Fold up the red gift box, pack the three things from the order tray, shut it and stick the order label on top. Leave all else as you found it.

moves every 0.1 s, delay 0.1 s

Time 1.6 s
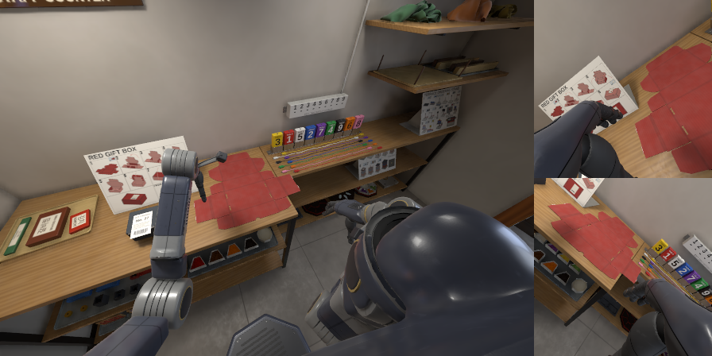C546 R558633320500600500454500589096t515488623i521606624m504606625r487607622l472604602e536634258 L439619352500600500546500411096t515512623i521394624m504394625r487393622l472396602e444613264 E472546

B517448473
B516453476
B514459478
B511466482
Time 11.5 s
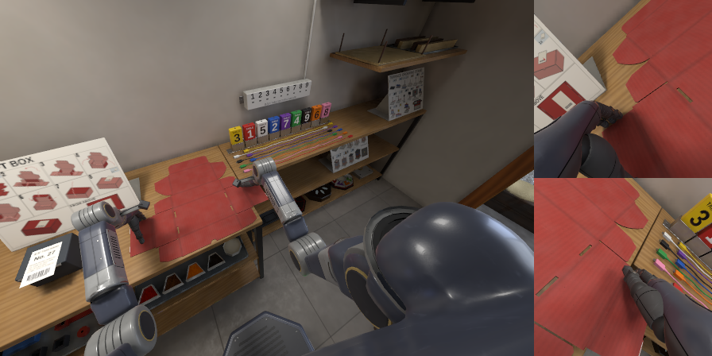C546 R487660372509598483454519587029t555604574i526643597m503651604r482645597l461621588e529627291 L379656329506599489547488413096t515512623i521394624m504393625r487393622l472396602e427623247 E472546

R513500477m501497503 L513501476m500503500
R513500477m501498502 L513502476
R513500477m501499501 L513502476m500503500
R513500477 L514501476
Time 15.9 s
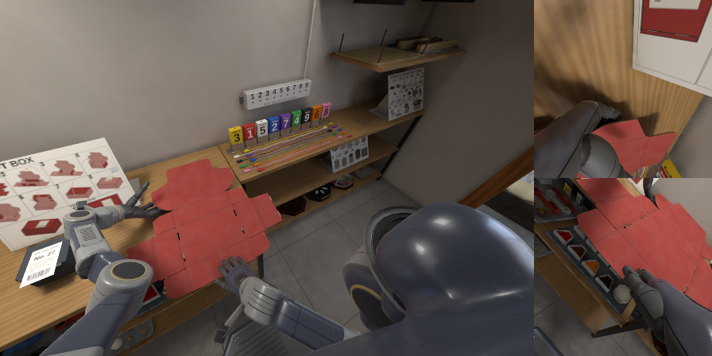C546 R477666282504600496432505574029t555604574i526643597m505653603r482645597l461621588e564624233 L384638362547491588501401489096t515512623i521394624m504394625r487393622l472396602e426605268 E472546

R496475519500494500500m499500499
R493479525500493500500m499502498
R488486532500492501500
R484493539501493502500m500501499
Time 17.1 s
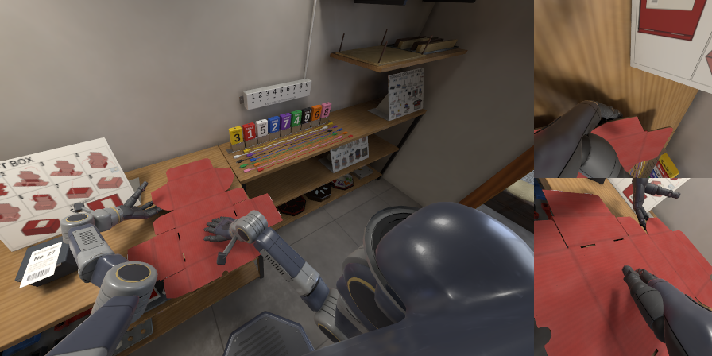C546 R462662319500600500416500554030t555604574i526643597m504655600r482645597l460621588e543634258 L384638361547490588501401488096t515512623i521394624m504394625r487393622l472395602e426605268 E472546

R504515497 Ll500501501
Rm500497504r500500501l499504495
Rr500500501 Ll500503502
Rm501495506r500499502
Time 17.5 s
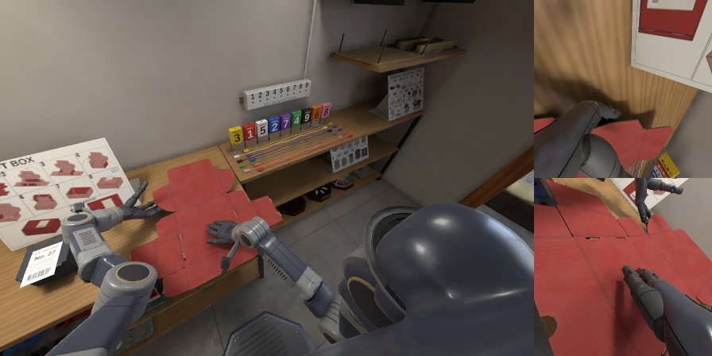C546 R463666319497600502416497554033t555604574i526644595m504658596r482647595l461619590e544633256 L384638361547490588502401488096t515512623i521394624m504394625r487393622l472394601e426605268 E472546

Ri501499502m501494507r500498503 L502497499501501501500
R502505497498500497500i501498502m501492510r500498502 L507490496505503503500l500503502
Ri501498503m501491511 L512483491510505505500l500503502
Rm501491511r500498502 L512479486515506507500
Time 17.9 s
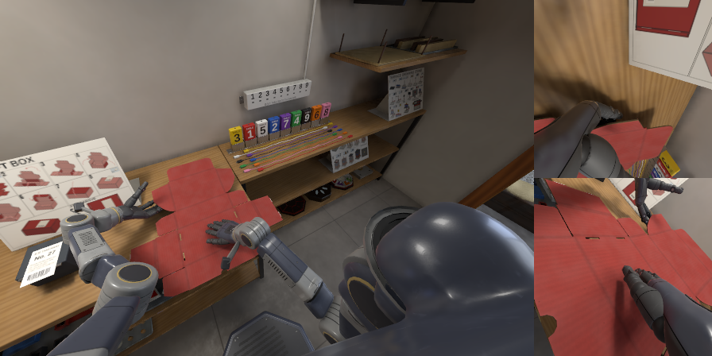C546 R463665319497600502416496554032t555604574i527644597m504657598r482645598l461621588e544633256 L387634359551485585505402479096t515512623i521394624m504394625r488393621l472395602e429607267 E472546

R503505497r500499501 L511478482518506508500l499503502
Ri500497503m500491510 L511479480519506509500
Ri499496504m500491510 L511481479518506510500e511508494
Ri499497503m500491510 L512482478518506511500r499502501
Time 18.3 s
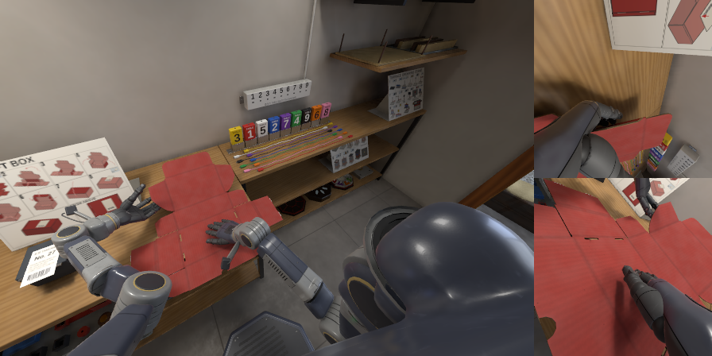C546 R463665319497600503416496554030t555604574i527643598m505655600r483644599l460621588e544633256 L391626352560472575514411456096t515512623i521394624m504394625r488392621l472396602e435613264 E472546

Ri500500499m500491510 L512483477518506511500r499503501
Ri500500499m500491510r499501498 L512486476517507511500
Ri500501498r499501498 L513488475517507511500r500504501
Rm500491509r499501497 L514490473517506512500
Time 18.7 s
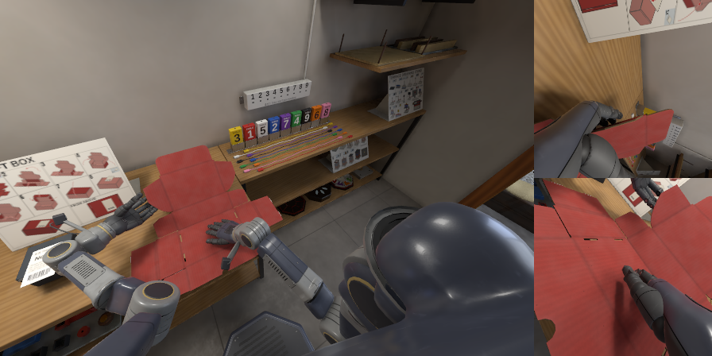C546 R463665319497600503416496554030t555604574i527642598m505655601r483643600l460621588e544633256 L396619341572466561523429433096t515512623i521394624m504394625r487391621l471397603e438617260 E472546

Rr499502496 L514492471517506512500r500504501l501500500
Rr499503495 L516493469516506513500
Rm500490510r499504493 L518495466516506513500r500504501
Rm499489511r499504492 L520499462516505513500
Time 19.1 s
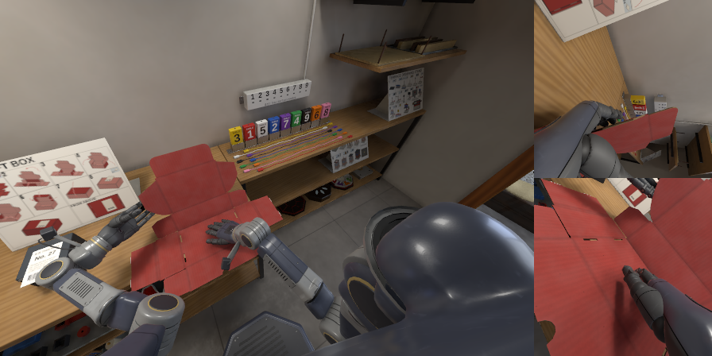C546 R463665319497600503416496554030t555604574i527643597m505655600r483644599l460621588e544633256 L403616328583468546529454416096t515512623i521394624m504394625r488392621l472397603e442622254 E472546

Rr499505492 L521503458515503513500r499504501l500499499
Rr500502496 L521507459512502511500e514518466
Rm499488512r500498503 L520511462510502508500r499503501l499499499e512517463
L519514464509501507500e512514464
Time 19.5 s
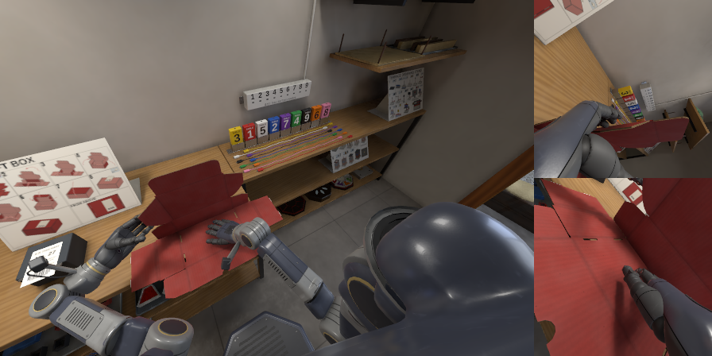C546 R463665319497600503416496554030t555604574i527643597m505655600r482649592l460621588e544633256 L411618310590475536531478408096t515512623i521394624m504394625r487395622l473398603e447629240 E472546

Rr501497505 L516513470507501505500
Rm499488513l500499500 L502501497501501500500r500499500l499497499
Rm499487513 L487488527493500494500r500497499
L479484543489499491500l498497498
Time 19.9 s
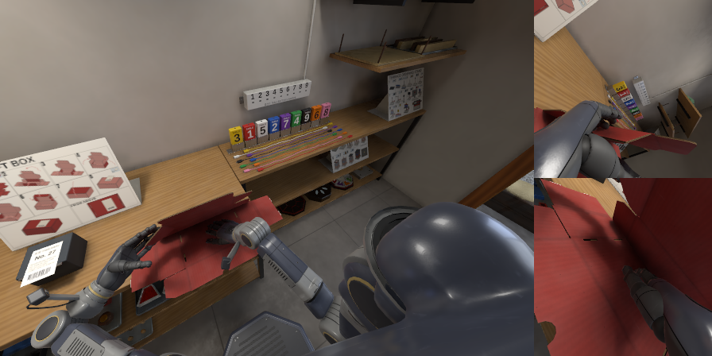C546 R463665320497600503416496554030t555604574i527643597m504655601r483645597l461620589e544633257 L414620305591476534531484406096t515512623i521394624m504394625r487396622l473396603e448629239 E472546

Rl499504495 L478487545487499489500
L478492543485498487500l499500500
Rm499487512 L480497541484497486500l500501501
L482501537483495487500l501502502
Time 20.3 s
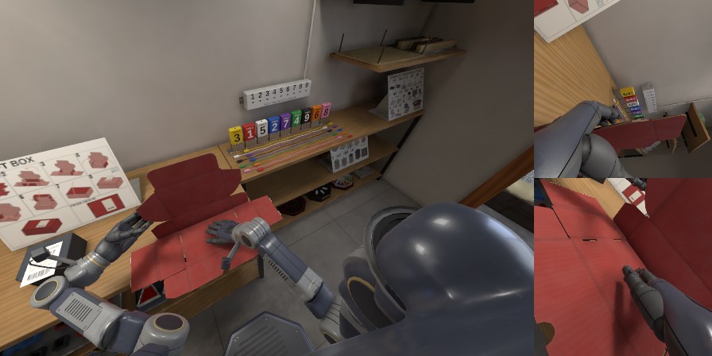C546 R463665319496600503416495554030t555604574i527643597m505654602r483645598l461620589e544633256 L404616324585468542528461412096t515512623i521394624m504394625r487392621l471394601e440623252 E472546

L485503533483494487500r501501501l501501501
L487505530482494487500
Rm499487513 L489507528482494488500
L488510525483493488500
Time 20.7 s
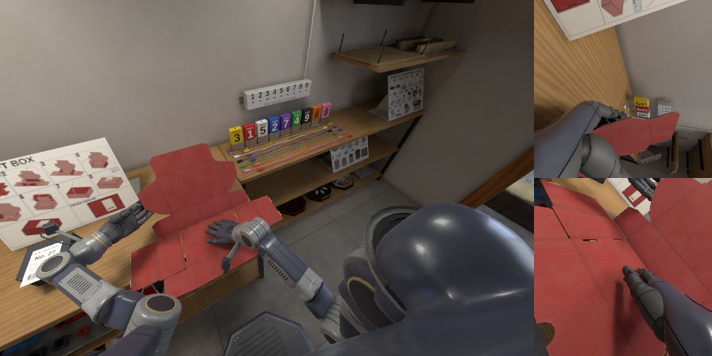C546 R463665319496600503416495554029t555604574i527643597m505653601r483645598l460621588e544633256 L397617338575466556524435428096t515512623i521394624m504394625r488393622l472395602e437618258 E472546

L485512522484493489500t500496501i500504501m500505500r500504500l500501500
L473515511486493493500t500489501i500512501m500512500r499512499
Rm498487513 L463516499488494499500t500487501i500513501m500512500
L468513489489498509500t500487500i500512500m500512500r500510499
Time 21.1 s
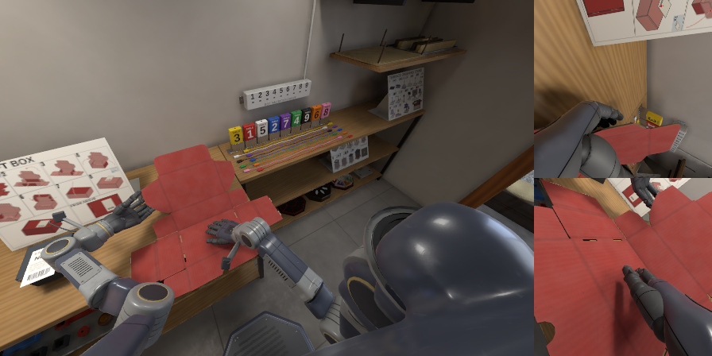C546 R462665319496600503416495554030t555604574i527643597m505654601r483645598l460621588e544633256 L387624346565471571521418447087t515505624i521403626m504402625r488402622l473399604e429614261 E472546

L480508485488503518500t500488500i500511500m500512500r500512500
L494504485486508525500t500487500i500511500m500512500r500513500
L506500488485511528500t500486500i500511500m500512500r500513500e500499500
Rm499487512 L511498489485512529500t500488500i500512500m500512500r500512500
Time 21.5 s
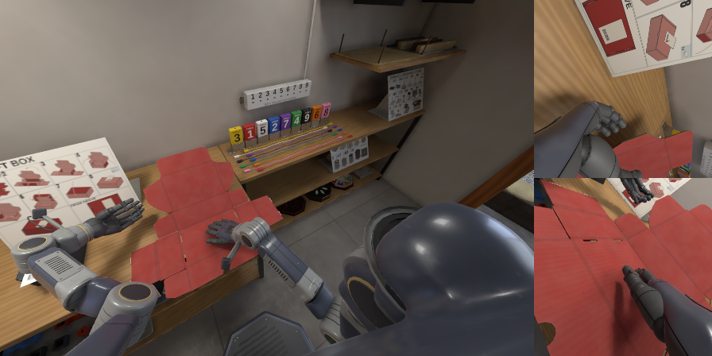C546 R463665319496600503416495554030t555604574i527643597m504654602r483645598l460621588e544633256 L381629340573505568542418460057t515489624i521417626m504417625r488416621l473400604e426613261 E472546

L512498489485513530500t500490500i500512500m500512500r500512500
L512499488485513529500t500491500i500512500m500512500r500512500
L513499488485513529500t500492500i500512500m500512500r500512500l499496498
L514499489485513529500t500491500i500506500m500505500r500504500
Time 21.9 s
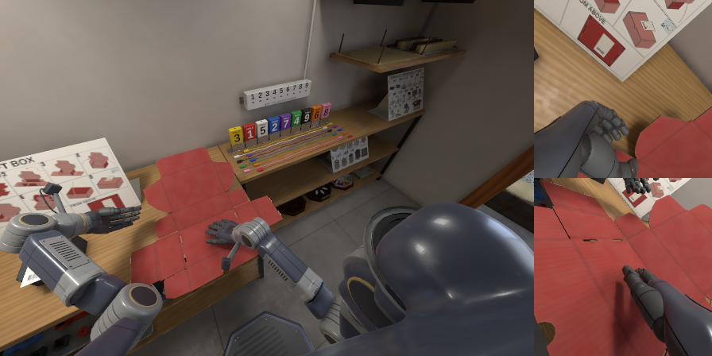C546 R463665319496600503416495554030t555604574i527643597m504654602r483645598l460621588e544633256 L385630334571551548569435467029t515476624i521432626m504432625r488431621l473400604e428616259 E472546

L514499490486513529500t500497500i500504500m500505500r500505500
L515501489486512529500t500497500m500502500r500502500
Rm499487513 L515501489485512529500t500499499i500503499m500501499
L515502489485513528500t501491497i500506498m500502499
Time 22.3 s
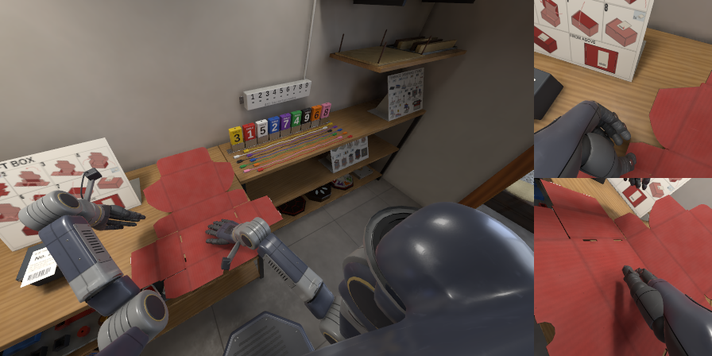C546 R463665319496600503416495554030t555604574i527643597m504654602r483645598l460621588e544633256 L390632328546586522585463463018t515471625i521438626m504438625r488437621l472396602e432619255 E472546

L517503490486514527500t500500499i500501500m500501500l500505503
L525507491489517523500t500494499i500503500m500503500l501512506
L535511494492521517500t501489497i500506498m500504499l501519506
L542515497496524509500t502483494i499509496m501505498l501524504
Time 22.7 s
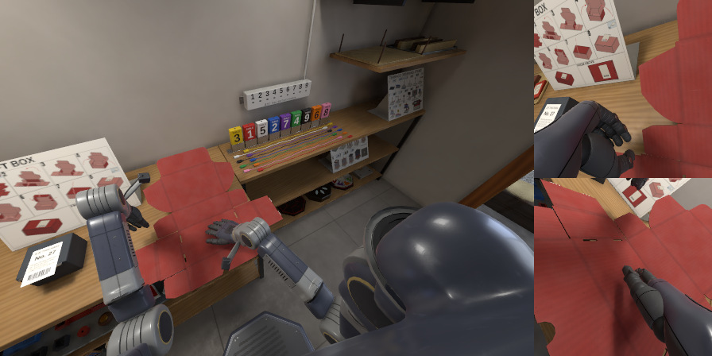C546 R463665319496600503416495554030t555604574i527643597m504654602r483645598l460621588e544633256 L398634323512599498584488447010t515465623i521442625m504440625r488437621l472404607e436625248 E472546

Rl500499500 L546517499499525503500t499506502i500495501m500498501l500512502
L548519500500526500500t499511504l499510501
L547519500500526499500t499511504l500513500
Rl499504495 L545520501500525499500m500498500l500512500
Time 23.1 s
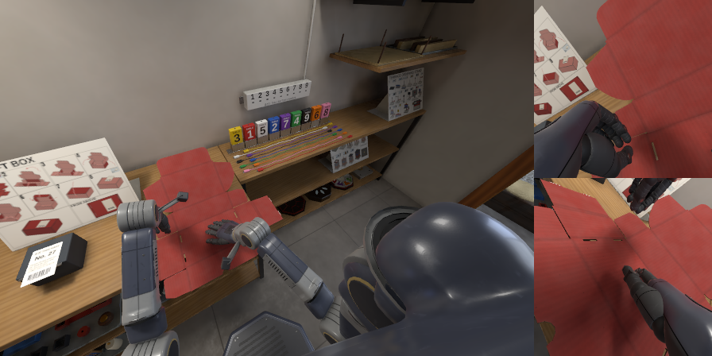C546 R463665319496600503416495554030t555604574i527643597m504654602r483645598l461618591e544633256 L417642323505600493559491419012t515466624i521439625m504439625r488437621l472424610e440629238 E472546

L541523502499522499500l501509499
L528527502497516498500
Rm499486512 L515529503496509498500
L506525502498504498500
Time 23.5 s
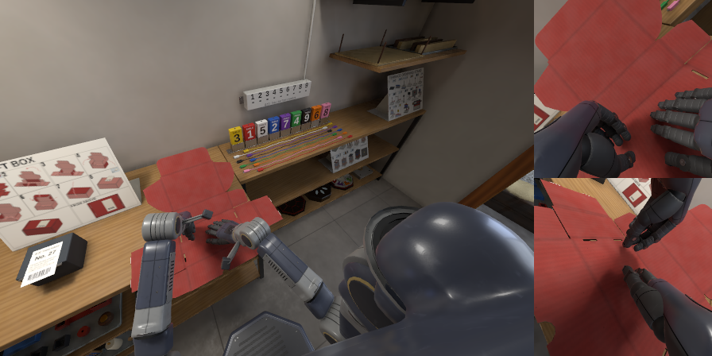C546 R462665319496600503416495554030t555604574i527643597m504654602r483645598l460620588e543633256 L432653323503599488533488406015t515468624i521438625m504438625r488437621l473435609e442631234 E472546

Rm499486513 L502517501
Rm499485513 L500509499
Rm499485514 L501508497m500499501
L501508497i500495502
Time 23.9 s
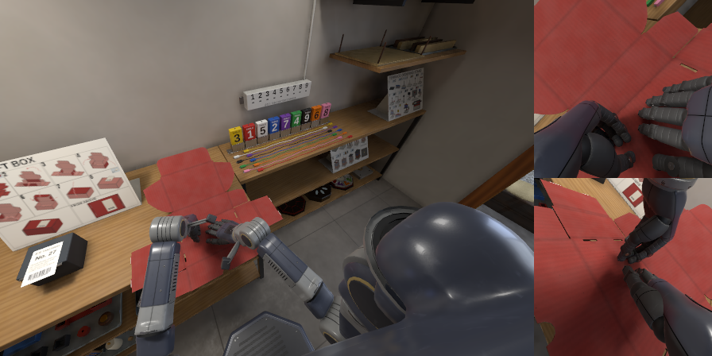C546 R462665320497600503416496554029t555604574i527643597m504653601r483645598l460621588e543633256 L433657325504599489531488406013t515468624i521442624m504439624r488437621l473436609e442631233 E472546

Rm499486513
R504504498m499486514 Li501494502m500497502
R506492499m499484514 Li501493502
R511479501497500497500m499485514 Li501492502
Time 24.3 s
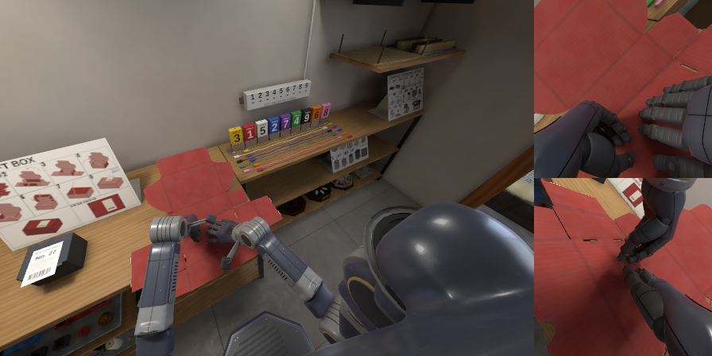C546 R463663320498600502416497554027t555604574i527643597m504649606r483645598l460621588e543633257 L433657325504599489531488406012t515468624i521442624m504440624r488437621l473436609e442631233 E472546

R526476509499498499500 Li501491503m500496502
R540480516500495501500m500503498 Li501490503
R546484520501494502500m501510492 Li501489503m500495503
R546487523501493502500m501511491l500502497 Li501489503
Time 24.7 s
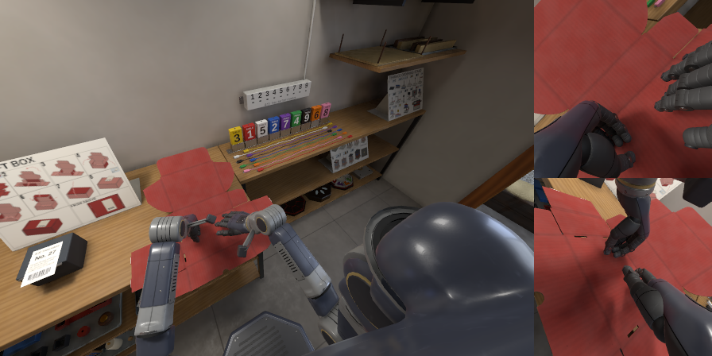C546 R478655325496600502413495548025t555604574i527643597m504644611r483645598l460621588e543633254 L433657325504599489531488406013t515468624i521441624m504439625r488437621l473436609e442631233 E472546

R544494529501492503500m501509491 Li501488503
R540500535501492504500m500505494 Lm499495502
R538504538502491504500 Li501488503
R537505539502490504500 Li501487503
